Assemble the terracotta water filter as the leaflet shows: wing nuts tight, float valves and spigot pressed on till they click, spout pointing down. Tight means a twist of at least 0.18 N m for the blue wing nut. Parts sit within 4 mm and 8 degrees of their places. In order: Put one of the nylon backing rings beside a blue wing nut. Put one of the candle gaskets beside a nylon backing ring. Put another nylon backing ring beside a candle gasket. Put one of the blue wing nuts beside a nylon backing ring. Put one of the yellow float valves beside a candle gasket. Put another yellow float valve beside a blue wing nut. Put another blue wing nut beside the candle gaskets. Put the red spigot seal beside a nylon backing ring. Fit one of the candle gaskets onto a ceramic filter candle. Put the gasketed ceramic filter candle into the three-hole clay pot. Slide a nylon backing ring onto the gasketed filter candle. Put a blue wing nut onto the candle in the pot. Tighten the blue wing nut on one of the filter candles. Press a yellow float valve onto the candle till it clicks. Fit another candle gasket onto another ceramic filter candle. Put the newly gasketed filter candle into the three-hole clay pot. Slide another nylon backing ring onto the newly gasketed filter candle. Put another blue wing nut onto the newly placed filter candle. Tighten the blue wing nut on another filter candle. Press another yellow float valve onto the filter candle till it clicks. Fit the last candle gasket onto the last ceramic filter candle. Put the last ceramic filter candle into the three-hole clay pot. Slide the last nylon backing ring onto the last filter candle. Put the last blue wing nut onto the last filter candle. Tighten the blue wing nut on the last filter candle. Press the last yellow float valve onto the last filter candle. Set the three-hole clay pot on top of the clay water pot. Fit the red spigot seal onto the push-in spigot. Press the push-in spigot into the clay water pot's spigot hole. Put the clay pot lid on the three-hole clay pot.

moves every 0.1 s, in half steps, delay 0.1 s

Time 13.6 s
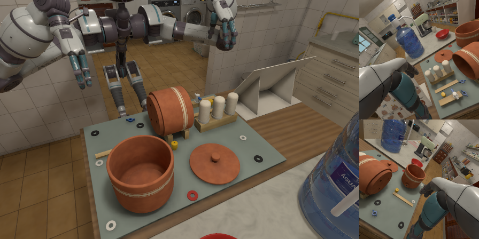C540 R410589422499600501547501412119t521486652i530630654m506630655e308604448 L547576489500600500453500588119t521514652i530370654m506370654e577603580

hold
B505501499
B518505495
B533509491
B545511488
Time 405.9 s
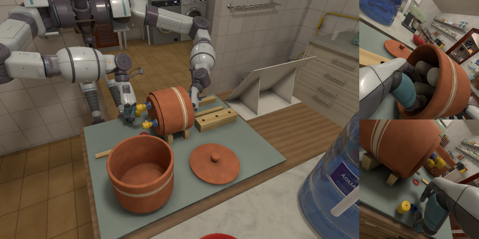C540 R440654439484599494535500406020t524530633i525586636m508554593e341573412 L494642435414537464457486589041t522472653i530412654m506410654e533591588

R501510498
R498512499
R498512499
R500510500
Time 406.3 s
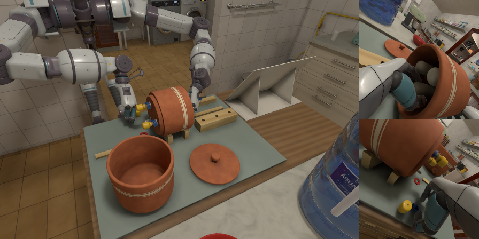C540 R440656439484599494535500406020t524530633i525586636m508554593e341574412 L494642435414537464457486589041t522472653i530412654m506410654e533591588

R500510500
R500510500
R500510500
R500510500
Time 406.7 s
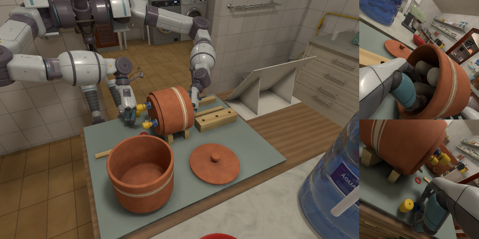C540 R440658439484599494535500406020t524530633i525586636m508554593e341575412 L494642435414537464457486589041t522472653i530412654m506410654e533591588

R500508500
R500508500
R500506500
hold
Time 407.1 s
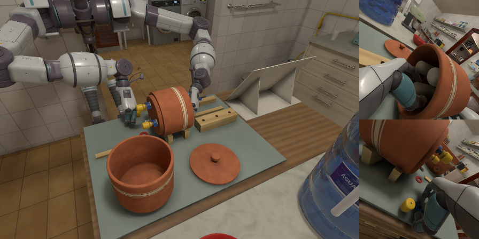C540 R440660439484599494535500406020t524530633i525586636m508554593e342576412 L494642435414537464457486589041t522472653i530412654m506410654e533591588

R499504502
R500504500
R500500500
hold
Ri500500499
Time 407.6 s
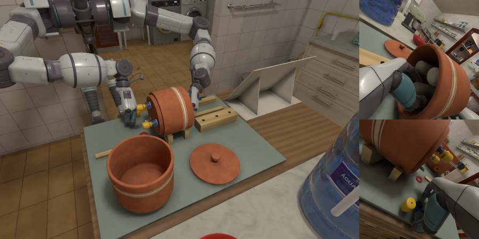C540 R440660439484599494535500406020t524530633i525586636m508554593e341577412 L494642435414537464457486589041t522472653i530412654m506410654e533591588

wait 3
Ri500500501
Rt500504500i500497501
Rt500505500i501496501
Ri501495500
Ri501495500
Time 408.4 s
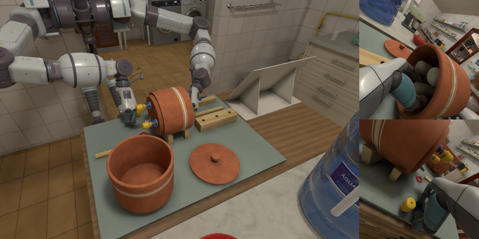C540 R440660439484599494535500406014t524534634i526583636m508554593e341577412 L494642435414537464457486589041t522472653i530412654m506410654e533591588

Ri500495500
Rt499501500i500495500
Rt500502500i501495500
Rt500503500i501495500
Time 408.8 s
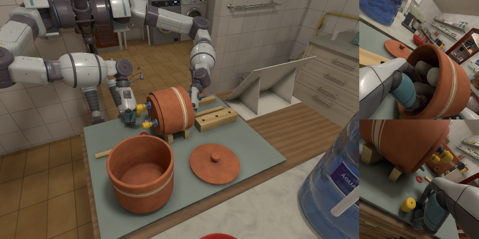C540 R440660439484599494535500406010t524536634i526577636m508554593e341577412 L494642435414537464457486589041t522472653i530412654m506410654e533591588

Rt500500499i500499499
R499502502t500503498i500497498m500500497
Rt501505497i501495497m500499496
R500502500t501506497
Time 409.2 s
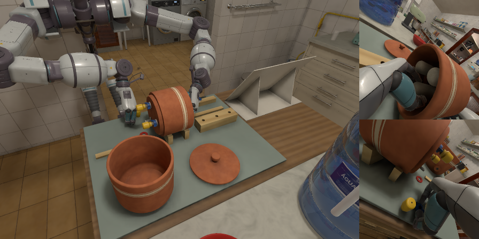C540 R440660439484599494535500406008t524536633i527576635m509554592e341577412 L494642435414537464457486589041t522472653i530412654m506410654e533591588

R500502500t501507498i501493498m500500496
R500504500m500500496
Rm500500496
Rm500500496
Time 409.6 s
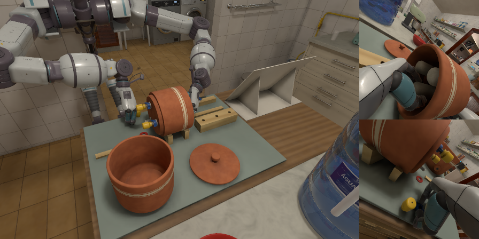C540 R440660439484599494535500406007t524537633i527575635m509554586e342577412 L494642435414537464457486589041t522472653i530412654m506410654e533591588

Rm500500496
hold
Rm500500496
hold
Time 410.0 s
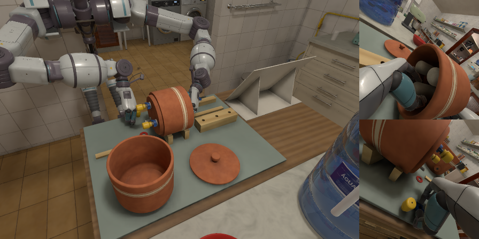C540 R440660439484599494535500406007t524537633i527575635m509554582e341577412 L494642435414537464457486589041t522472653i530412654m506410654e533591588

hold
R498498499m500502499
R498488499
R500470500
